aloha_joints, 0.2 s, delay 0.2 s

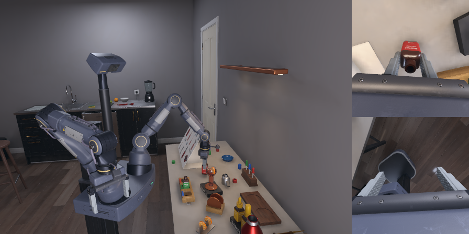R joints -5 -20 -26 111 -28 81 13, 240 -409 329, 0 0 -100, -50 -87 0, 110. L joints 23 35 -3 99 -26 40 -6, 441 392 79, 0 0 -100, 0 -100 0, 39. Torso joints 575. Base. Camera 669 -970 808, -29 92 -26, 96 29 -4
[0.404, 0.610, -0.053, 1.722, -0.449, 0.703, -0.112, 0.36, -0.089, -0.354, -0.452, 1.939, -0.485, 1.415, 0.226, 1.00, 0.575, 0.000, 0.000, 0.000]

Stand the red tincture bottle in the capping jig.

[0.304, 0.402, -0.056, 1.784, -0.406, 0.869, 0.007, 0.27, -0.089, -0.354, -0.452, 1.939, -0.485, 1.414, 0.226, 1.00, 0.575, 0.000, 0.000, 0.000]
